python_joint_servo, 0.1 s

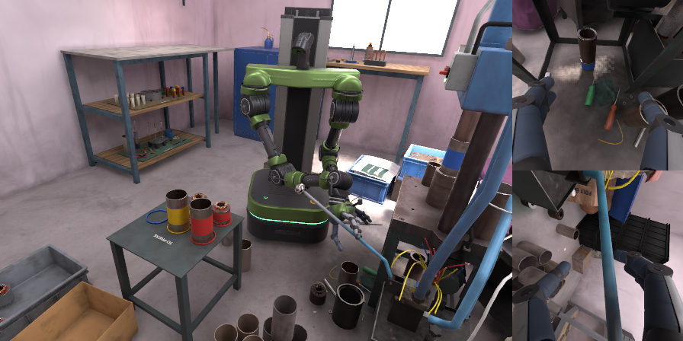R joints -42 35 81 -27 -92 8, 695 187 450, 92 24 -32, 20 43 88, 70, tips 0 -49 146, 12 30 147, -12 47 148. L joints 3 -39 130 -20 -33 140, 363 348 267, 37 69 -63, 88 -47 0, 122, tips 0 70 146, 12 -69 147, -12 -69 147. Torso joints 10. Base. Camera 1541 -82 1119, -89 -7 -45, -10 99 4
right.servo_j([-0.736, 0.617, 1.412, -0.470, -1.602, 0.138])
right.gripper.move(0.070)
right.move_thumb(0.000, -0.049, 0.146)
right.move_index(0.012, 0.030, 0.147)
right.move_middle(-0.012, 0.047, 0.148)
left.servo_j([0.048, -0.675, 2.277, -0.344, -0.569, 2.442])
left.gripper.move(0.122)
left.move_thumb(0.000, 0.070, 0.146)
left.move_index(0.012, -0.069, 0.147)
left.move_middle(-0.012, -0.069, 0.147)
torso.move(0.010)
base.move(0.000, 0.000, 0.000)

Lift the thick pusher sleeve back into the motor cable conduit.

right.servo_j([-0.739, 0.625, 1.411, -0.471, -1.606, 0.136])
right.gripper.move(0.079)
right.move_index(0.012, 0.047, 0.147)
right.move_middle(-0.012, 0.048, 0.146)
left.servo_j([0.049, -0.675, 2.276, -0.343, -0.569, 2.441])
left.move_index(0.012, -0.068, 0.147)
base.move(0.000, 0.000, 0.001)
